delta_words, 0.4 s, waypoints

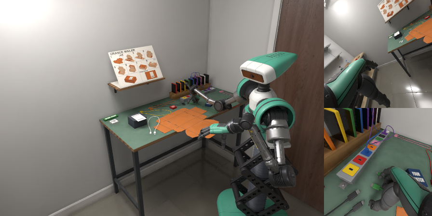R 244 893 2046, -37 91 21, 74 15 65, 47, tips 15 5 123, 15 89 124, 6 43 74, -10 40 66, -21 39 59. L 223 635 962, -23 96 15, 81 27 -52, 96, tips 15 12 123, 21 -106 124, 4 -106 125, -13 -107 122, -28 -104 102. Base. Camera 1763, -2 42 91, 100 4 0

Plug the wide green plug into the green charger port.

R right 3 down 2 away 4 tipaway 1 close 10t501508488i500490485m500500500r500500499l499500500 L right 0 B500500500
